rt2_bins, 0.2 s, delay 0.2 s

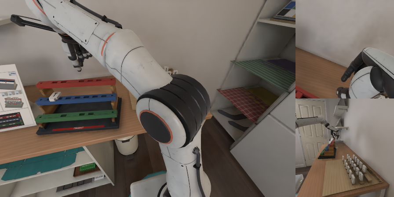R 629 338 238, 11 17 -98, 99 -14 8, 6, tips 21 47 177, 22 87 178, 9 61 105, -14 59 92, -30 56 84. Base. Camera 23 138 498, 73 -18 -66, -23 -97 0

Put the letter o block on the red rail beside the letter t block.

0 140 94 121 125 128 131 244 128 128 128 128 128 128 128 128 128 128 128 129 128 128 128 128 128 128
